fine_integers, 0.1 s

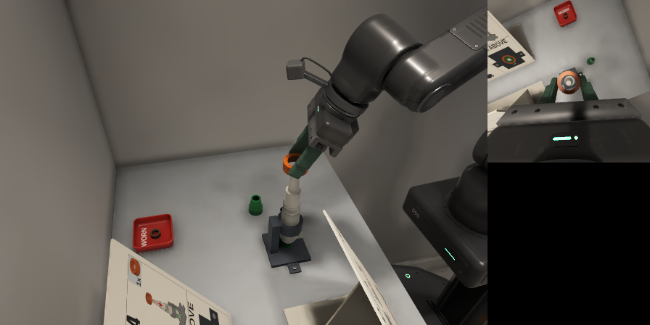R 538 -27 246, 39 -16 -91, -37 -93 0, 43. Camera 752 417 652, -20 -74 -65, -97 26 0
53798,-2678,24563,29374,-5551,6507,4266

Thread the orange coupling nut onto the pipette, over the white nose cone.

53721,-2636,21820,29366,-5571,6531,3276
